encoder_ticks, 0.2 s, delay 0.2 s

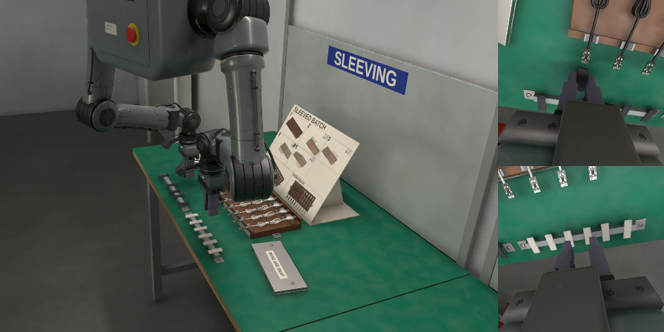R joints -13 23 -53 112 -31 -85 108, 146 -44 96, 0 0 -100, -35 -94 0, 26. L joints -17 2 7 96 -18 -79 -8, 317 280 40, 0 0 -100, -34 -94 0, 15. Torso joints 639. Base. Camera -681 -1003 809, 65 64 -41, 71 -70 4
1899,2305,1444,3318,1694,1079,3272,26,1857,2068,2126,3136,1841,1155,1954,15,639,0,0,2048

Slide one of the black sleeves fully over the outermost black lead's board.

1899,2305,1443,3318,1694,1079,3273,26,1871,2070,2119,3124,1846,1153,1956,0,639,0,0,2048
